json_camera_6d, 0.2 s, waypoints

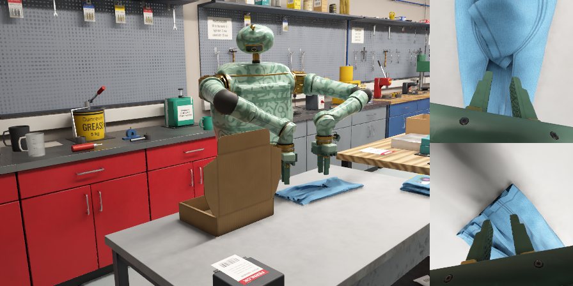R 285 151 1550, 4 98 20, -10 -19 98, 27. L 457 118 1617, 4 98 19, 39 17 -91, 27. Base. Camera 525, -4 -98 -19
{"right": {"position": [0.285, 0.151, 1.550], "rotation": [-0.994, 0.061, -0.088, -0.098, -0.194, 0.976], "gripper": 0.027}, "left": {"position": [0.457, 0.118, 1.617], "rotation": [0.922, -0.107, 0.372, 0.386, 0.165, -0.908], "gripper": 0.027}, "base": [0.000, 0.000, 0.000]}

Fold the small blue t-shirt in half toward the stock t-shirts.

{"right": {"position": [0.276, 0.151, 1.563], "rotation": [-0.991, 0.043, 0.130, 0.118, -0.212, 0.970], "gripper": 0.030}, "left": {"position": [0.443, 0.126, 1.585], "rotation": [0.993, -0.058, 0.101, 0.111, 0.201, -0.973], "gripper": 0.030}, "base": [0.000, 0.000, 0.000]}
